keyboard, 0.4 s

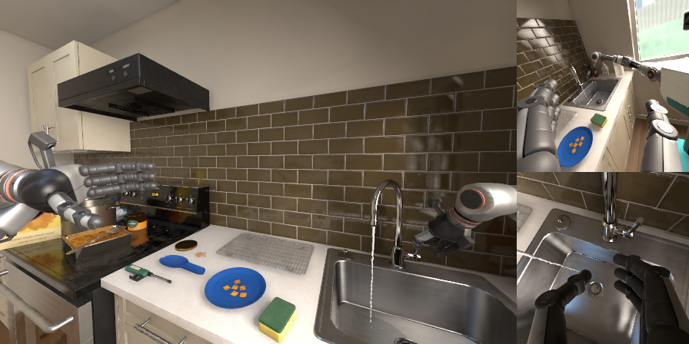R 542 274 580, -2 79 61, 100 2 0, 33, tips 0 -26 144, 23 24 147, 0 25 147, -23 24 146. L -236 56 323, 99 9 5, 2 35 -94, 126, tips 0 76 145, 23 -74 147, 0 -74 147, -23 -74 147. Base. Camera 1335, 0 6 100, 100 0 0

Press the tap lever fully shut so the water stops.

R> d24 f36 w49 i1 q3 l1 x1
